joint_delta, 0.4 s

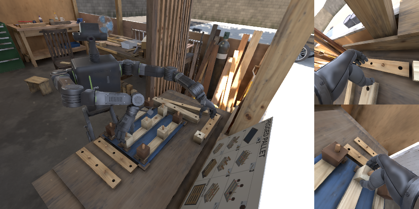R joints 104 -2 -102 72 -103 109 -44, 526 -2 92, 0 -1 -100, 41 -91 1, 45, tips 15 18 124, 20 77 125, 4 77 125, -12 77 122, -27 74 109. L joints 92 51 -81 62 50 -83 71, 622 514 104, -1 0 -100, -51 -86 0, 60, tips 15 -9 125, 21 -84 125, 4 -85 125, -13 -85 122, -28 -87 110. Torso joints 245. Base. Camera 1074 -198 726, -67 46 -58, 54 84 5

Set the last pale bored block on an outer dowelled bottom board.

R500500500500500500500485t501523495i501487498m501493499r499496499l500500500 L496451522493529574360501t500500500i500500500m500500500r500500500l500500500 B500500500
